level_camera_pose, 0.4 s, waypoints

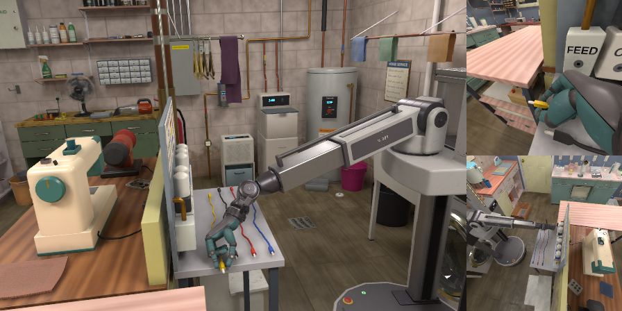R -54 577 835, 13 75 -64, -99 5 -14, 4, tips 15 31 122, 15 65 123, 6 35 85, -8 30 75, -18 32 67. Base. Camera 591, -1 30 96, 100 4 0
R486644459513575436401505486004t500500500i500500500m500500500r500500500l500500500 B500500500

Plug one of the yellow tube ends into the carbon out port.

R486645459520575437402512483000t500505500i500498500m500501502r500501503l500501504
